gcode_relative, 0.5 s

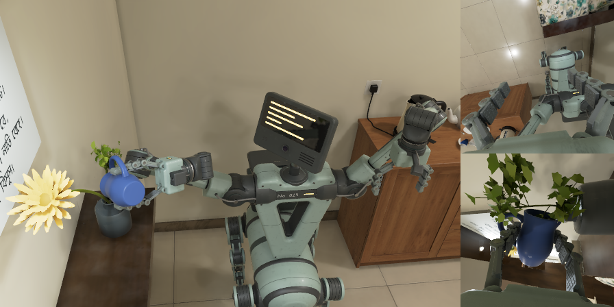R 449 -515 1403, 56 -79 25, 41 0 -91, 69. L 356 215 1244, 0 0 -100, 0 -100 0, 116. Camera 1180 -340 2049, -79 8 -61, 10 100 0

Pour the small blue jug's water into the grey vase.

T1 G91 G1 X0.0 Y0.0 Z0.0 A0.0 B0.0 C0.0 S54.7
